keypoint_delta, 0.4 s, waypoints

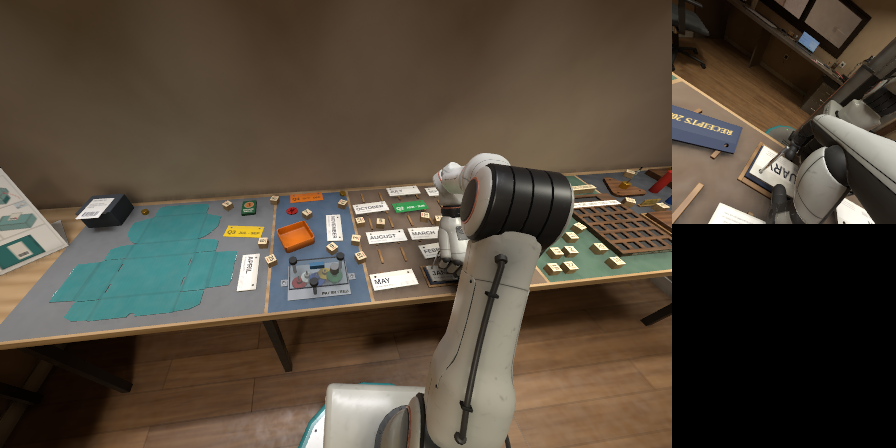R 375 658 463, 4 100 0, 11 -1 -99, 30, tips 23 32 157, 24 102 158, 9 64 89, -14 61 79, -32 59 72. Base. Camera 1433, 0 69 72, 100 0 0

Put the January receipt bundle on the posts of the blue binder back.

R500503500501499485498499515t500509497i501493498m500500500r500500500l501500500 B500500500
